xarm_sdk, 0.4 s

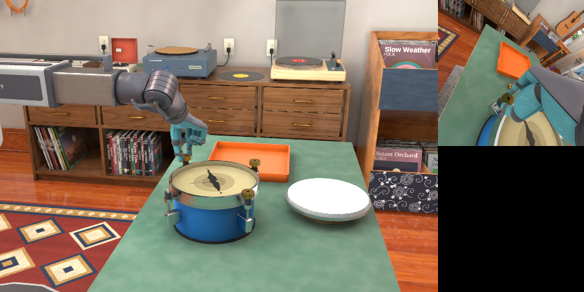R 651 -223 143, 0 1 -100, 72 70 1, 5, tips 17 27 122, 16 63 122, 7 32 70, -8 29 65, -17 31 57. Base. Camera 443 -1351 592, 24 91 -35, 97 -25 0
arm.set_servo_cartesian([650.8, -222.6, 142.8, 179.7, -0.2, 134.0])
arm.set_gripper_position(48)
arm.move_thumb(16.9, 27.4, 121.8)
arm.move_index(15.6, 63.2, 122.4)
arm.move_middle(6.8, 32.1, 69.9)
arm.move_ring(-7.9, 28.8, 64.6)
arm.move_little(-16.8, 31.0, 56.7)
base.move(0.0, 0.0, 0.0)

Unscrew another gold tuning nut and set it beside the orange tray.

arm.set_servo_cartesian([650.5, -222.6, 142.5, 179.5, -0.8, 134.0])
arm.set_gripper_position(0)
arm.move_thumb(16.8, 31.5, 120.8)
arm.move_index(16.6, 59.2, 121.4)
arm.move_middle(6.7, 32.0, 69.5)
arm.move_ring(-8.2, 28.7, 63.6)
arm.move_little(-15.9, 30.9, 56.7)
